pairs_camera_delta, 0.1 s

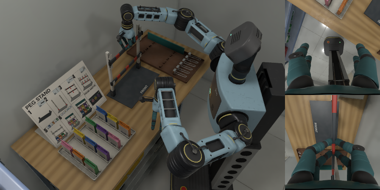R -90 -284 1414, -5 61 79, -86 -43 28, 2, tips 19 -6 130, 19 12 130, -19 11 130, -19 -7 131. L 70 91 1115, -6 59 81, 8 -80 59, 112, tips 19 66 131, 19 -66 131, -19 -66 131, -19 66 131. Base. Camera 2015, 0 -63 -77

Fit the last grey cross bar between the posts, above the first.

R: position x=-6 y=+8 z=+14 rotation rx=+0.1 ry=+0.4 rz=-0.1 grip=-2 thumb thumb_x=+0 thumb_y=+12 thumb_z=-6 index index_x=+0 index_y=-19 index_z=-9 middle middle_x=+0 middle_y=-23 middle_z=-12 ring ring_x=+0 ring_y=+22 ring_z=-13 | L: position x=+0 y=+0 z=+0 rotation rx=+0.0 ry=+0.1 rz=-0.1
